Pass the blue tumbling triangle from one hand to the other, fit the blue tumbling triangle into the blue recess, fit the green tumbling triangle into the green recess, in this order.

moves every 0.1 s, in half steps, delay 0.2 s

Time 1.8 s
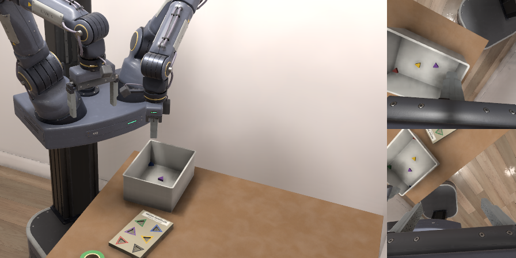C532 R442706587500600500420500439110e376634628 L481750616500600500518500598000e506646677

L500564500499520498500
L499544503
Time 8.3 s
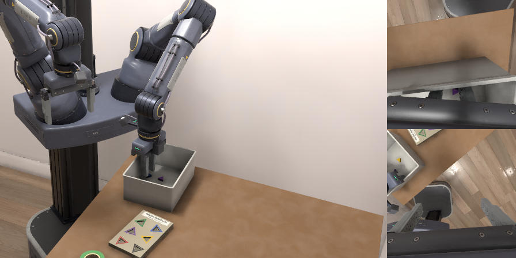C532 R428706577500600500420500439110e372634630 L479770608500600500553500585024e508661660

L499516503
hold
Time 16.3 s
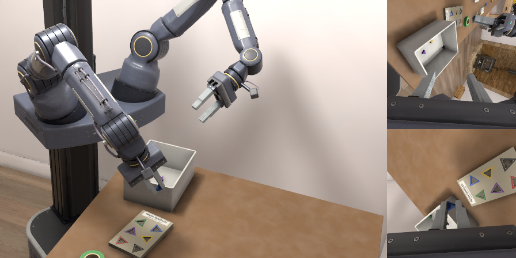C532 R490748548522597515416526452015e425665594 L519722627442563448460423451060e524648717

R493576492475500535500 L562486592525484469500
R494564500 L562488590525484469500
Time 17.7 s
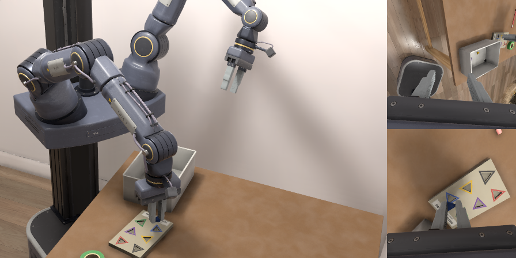C532 R489763546500600500413500450015e440673599 L536719651471586459451450429060e504636728

hold
hold
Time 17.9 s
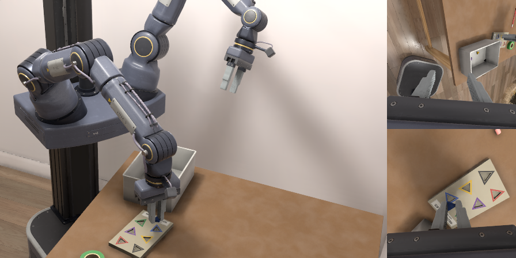C532 R488763546500600500413500450015e440673599 L536719651471586459451449429060e504636728

R498514501
R499530503
R499534503
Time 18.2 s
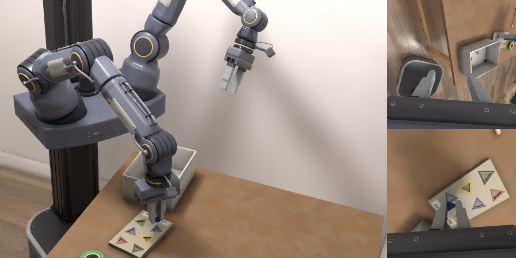C532 R488764546500600500413500450015e440673598 L536719651471586458451449429060e504636728

R498526501
R498514501
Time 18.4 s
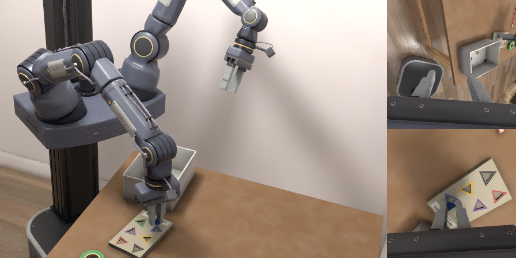C532 R489768546500600500413500450015e441675598 L536719651471586459451449429060e504636728

R498508501
R498506501
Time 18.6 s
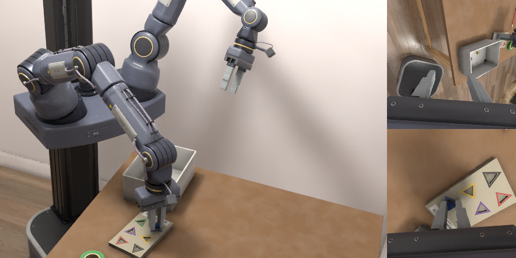C532 R489770546500600500413500450015e441676597 L536719651471586459451449429060e504636728

R498506501
R498504501
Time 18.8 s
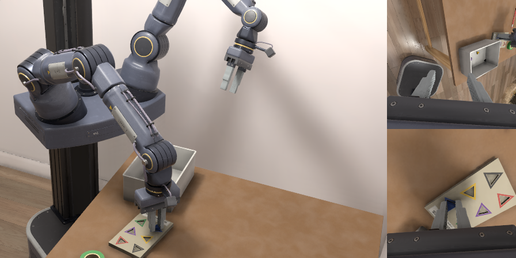C532 R489771546500600500413500450015e441677597 L536719651471586458451449429060e504636728

R498504501
hold
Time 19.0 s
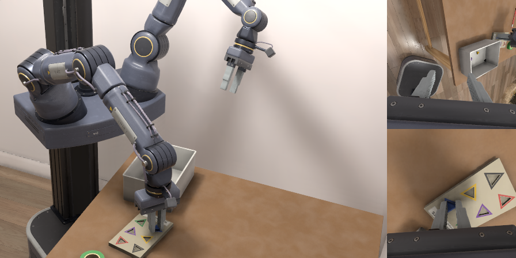C532 R489772546500600500413500450015e441677597 L536719651471586458451449429060e504636728

hold
R498502501500500500510
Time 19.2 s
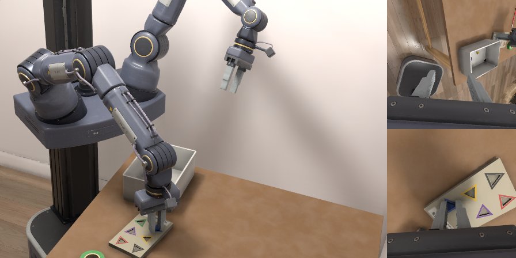C532 R489772546500600500413500450015e441677597 L536719651471586458451449429060e504636728

R498502501500500500509
hold
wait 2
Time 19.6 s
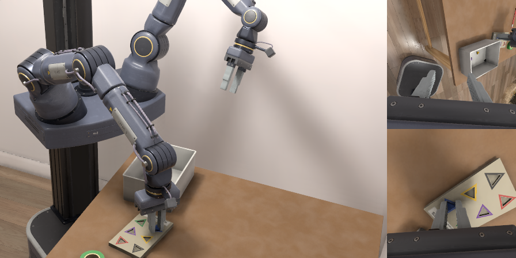C532 R489772546500600500413500450024e441677597 L536719651471586459451449429060e504636728

L496498501
hold
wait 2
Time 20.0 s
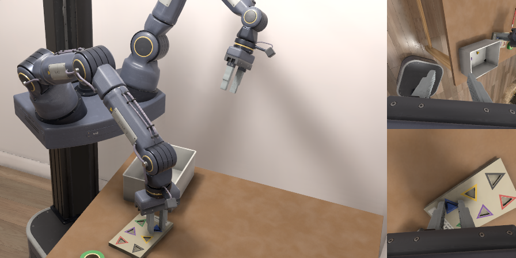C532 R489772546500600500413500450024e441677597 L536719651471586458451449429060e504636728

R496472500500494500500
R496440500500486500500
R499412503499482498500
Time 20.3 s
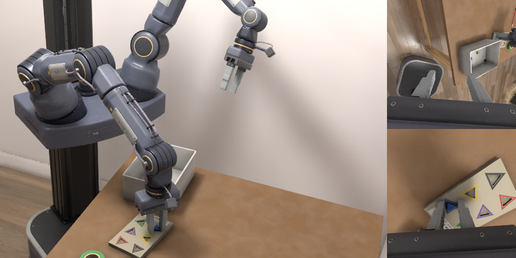C532 R489772546500600500414500450024e441676597 L536719651471586458451449429060e504636728

R500400504500480500476
R503402518500478500500
